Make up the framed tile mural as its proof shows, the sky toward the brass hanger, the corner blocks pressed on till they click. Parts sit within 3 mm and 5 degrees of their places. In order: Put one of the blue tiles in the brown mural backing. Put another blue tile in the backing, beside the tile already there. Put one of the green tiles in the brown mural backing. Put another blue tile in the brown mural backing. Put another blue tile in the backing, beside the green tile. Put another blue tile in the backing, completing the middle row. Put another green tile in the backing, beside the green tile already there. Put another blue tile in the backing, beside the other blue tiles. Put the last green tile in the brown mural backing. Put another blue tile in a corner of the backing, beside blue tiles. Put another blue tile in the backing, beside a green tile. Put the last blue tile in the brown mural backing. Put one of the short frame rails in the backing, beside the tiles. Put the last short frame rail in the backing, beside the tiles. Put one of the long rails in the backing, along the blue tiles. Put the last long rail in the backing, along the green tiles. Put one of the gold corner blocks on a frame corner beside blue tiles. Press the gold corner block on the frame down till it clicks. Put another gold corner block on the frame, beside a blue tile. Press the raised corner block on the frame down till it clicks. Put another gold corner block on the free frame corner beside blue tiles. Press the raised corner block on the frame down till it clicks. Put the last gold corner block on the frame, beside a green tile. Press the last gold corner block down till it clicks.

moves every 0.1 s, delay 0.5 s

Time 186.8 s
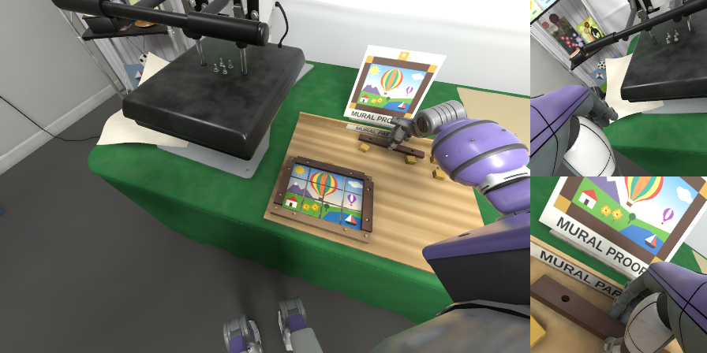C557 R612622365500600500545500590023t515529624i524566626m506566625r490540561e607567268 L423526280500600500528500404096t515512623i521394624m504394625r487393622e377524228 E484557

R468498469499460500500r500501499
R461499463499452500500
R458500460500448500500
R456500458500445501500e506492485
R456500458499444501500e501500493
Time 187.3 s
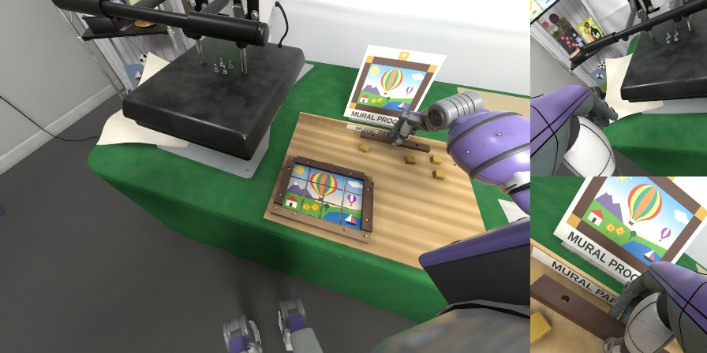C557 R607614361500600501526499597023t515528624i524566625m506566625r490541557e613560262 L423526280500600500528500404096t515512623i521394624m504394625r487393622e377524228 E484557

R455500457499443501500
R454500457500443501500
R455500458500444501500
R455500458499444500500
R456500458499444500500
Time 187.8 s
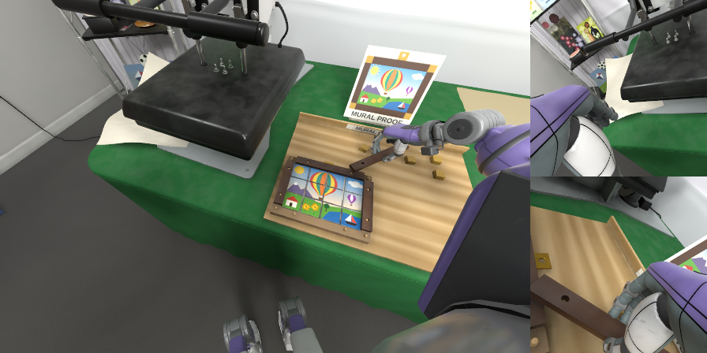C557 R587614342501600500442500582023t515528624i524566625m506566625r490542556e619553252 L423527280500600500528500404096t515512623i521394624m504394625r487393622e377524228 E484557

R456500457499443500500
R455500457499443501500
R457499460499447500500
R460499464499451500500
R467500470500458500500
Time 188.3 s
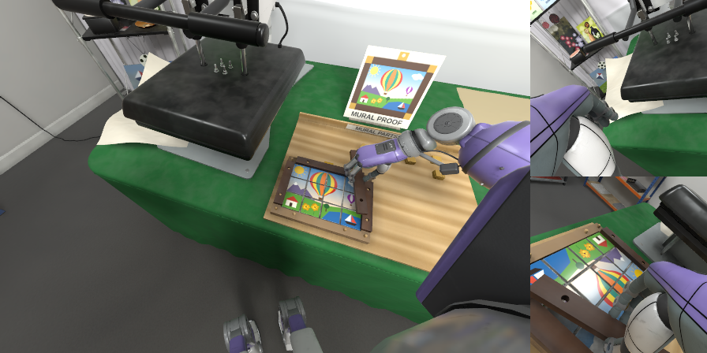C557 R566614322500600501400500505023t515528624i524566625m506566625r490542556e618553258 L423527280500600500528500404096t515512623i521394624m504394625r487393622e377525228 E484557

R474501477500468500500e475519520
R484503485500480500500e485508515
R492504492499489500500e492502509
R497504497e497501504
R499505499e498501501
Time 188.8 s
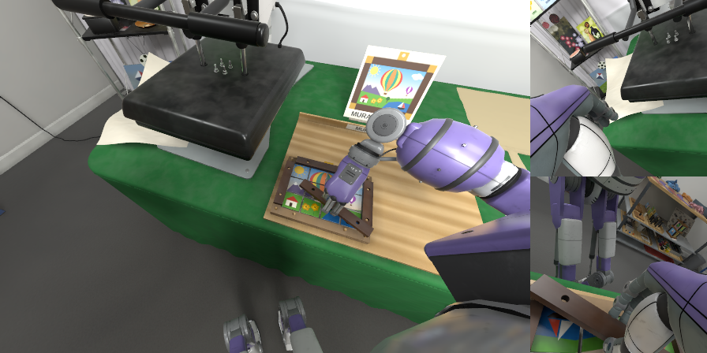C557 R542614299500600500445500417022t515528624i524566625m506566625r490542556e604567273 L423527280500600500528500404096t515512623i521394624m504394625r487393622e377525228 E484557

R500505500
R500503500
Rt502512497i499493498r500501499
hold
hold
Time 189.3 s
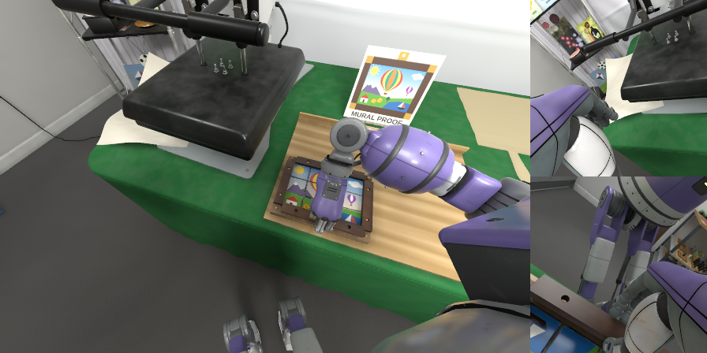C557 R536615293500600500469500405022t515528624i524566625m506566625r490542556e599569278 L423526280500600500528500404096t515512623i521394624m504394625r487393622e377524228 E484557

Re502495503
Re505486509
R500500500e507479512
Re506477513
Re505478512
